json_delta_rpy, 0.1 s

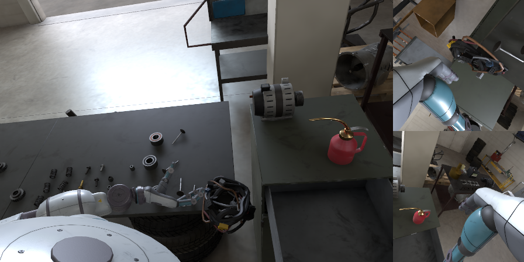R 679 -140 1523, 0 0 -100, 100 0 0, 119, tips 21 -14 152, 30 130 154, 6 130 155. L 484 400 978, 100 4 6, -7 87 49, 119, tips 22 14 152, 30 -126 155, 6 -130 154. Camera 149 -193 1852, 43 59 -69, 71 -69 -15

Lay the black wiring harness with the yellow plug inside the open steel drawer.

{"right": {"position": {"x": 0.0, "y": 0.1, "z": 0.0}}, "left": {"position": {"x": -7.8, "y": -2.5, "z": -5.0}, "rotation": {"roll": 5.4, "pitch": -1.8, "yaw": -2.5}}}
